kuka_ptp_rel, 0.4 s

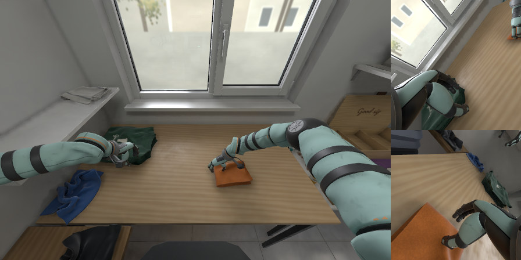R joints 86 30 -131 67 -11 33 73, 482 -122 894, 0 -12 -99, 1 99 -12, 44, tips 13 11 104, 18 67 105, 4 68 105. L joints 47 83 -56 129 68 -67 77, 416 264 1081, 0 0 -100, -98 20 0, 36, tips 13 -15 104, 17 -64 105, 3 -63 105. Torso joints 392. Base. Head 0 40. Camera 86 1 1532, 75 0 -66, 0 -100 0

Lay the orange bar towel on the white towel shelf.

R: PTP_REL {A1 -2.32, A2 -1.28, A3 0.49, A4 -2.93, A5 -0.20, A6 0.53, A7 -0.97}
L: GRIP(36.2)
